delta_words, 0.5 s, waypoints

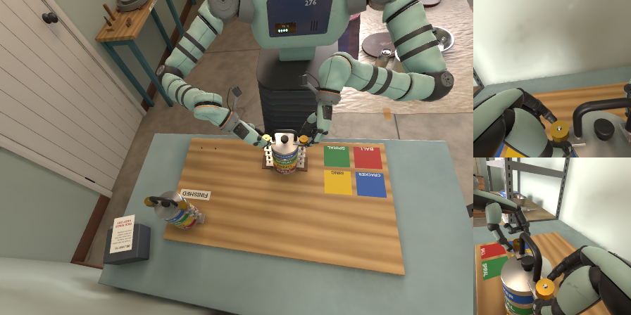R -26 596 391, 50 82 28, 47 1 -88, 17, tips 13 19 104, 13 60 105, 5 36 62. L 93 596 376, -56 82 -12, -21 0 98, 17, tips 13 -19 104, 13 -61 105, 5 -37 62. Base. Camera 775, -17 86 48, 98 19 0

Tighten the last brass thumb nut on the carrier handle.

R left 1 up 1 tipaway 0 close 5t500503500i500496500m501500500 L left 2 up 1 away 1 ccw 8 open 1t500501500i500500501m500500500 B500500500
